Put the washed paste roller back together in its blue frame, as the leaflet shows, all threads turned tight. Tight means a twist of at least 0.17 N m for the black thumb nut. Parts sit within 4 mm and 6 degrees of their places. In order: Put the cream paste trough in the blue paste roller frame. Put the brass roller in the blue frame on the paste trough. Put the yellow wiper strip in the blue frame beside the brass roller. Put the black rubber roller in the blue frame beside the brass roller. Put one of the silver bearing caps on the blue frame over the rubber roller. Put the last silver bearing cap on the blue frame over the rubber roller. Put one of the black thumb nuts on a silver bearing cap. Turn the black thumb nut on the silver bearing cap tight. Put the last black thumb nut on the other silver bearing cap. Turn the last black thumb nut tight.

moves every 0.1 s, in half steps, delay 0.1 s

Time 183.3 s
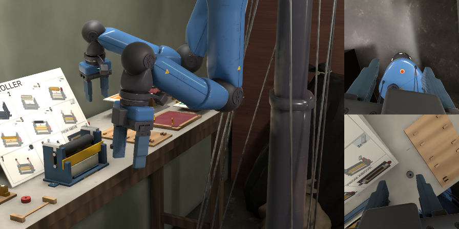C516 R438611702498597522575487565048e515578699 L477609541489599491439500579072e535583598

R523528611486420471500
R524532608482420471500
R523536606478420473500
R519542606475418481500
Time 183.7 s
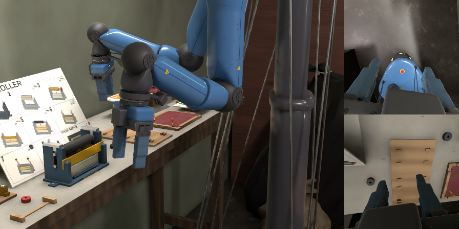C516 R443618726509599513520485597048e515578707 L477609541489599491439500579072e535583598

R516548603477418489500
R511556599480416500500
R509564593485414509500
R506572588490414516500
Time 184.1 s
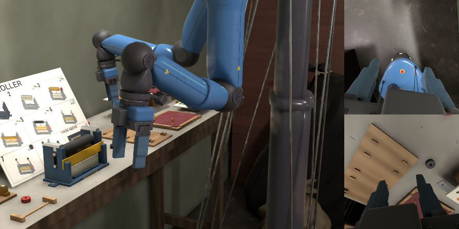C516 R446629749513599502458503591048e513576717 L476609541489599491439500579072e535583598

R505572575494422516500
R503558554499440512500
R500538533500462509500
R498518514500482504500
